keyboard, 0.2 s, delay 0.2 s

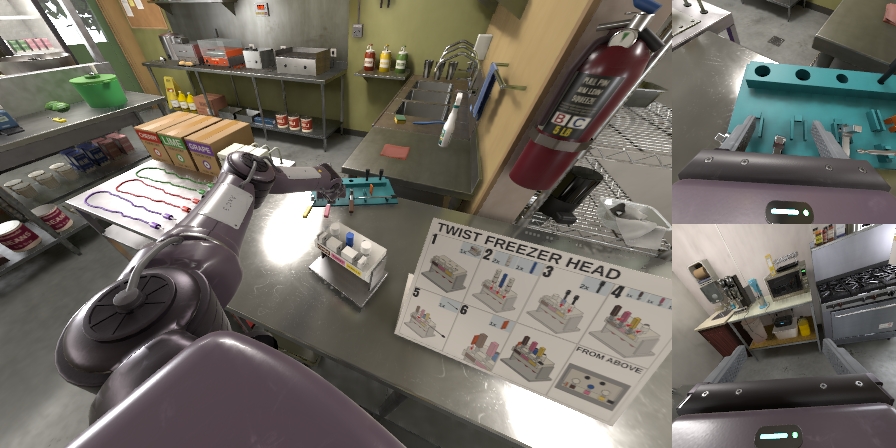R 537 159 -463, 95 26 -17, -23 24 -94, 110. L -25 575 778, -4 66 75, 100 0 6, 80. Base. Head 40 44. Camera 611, 0 69 72, 100 0 0

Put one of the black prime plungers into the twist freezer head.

L> a1 f3 w1
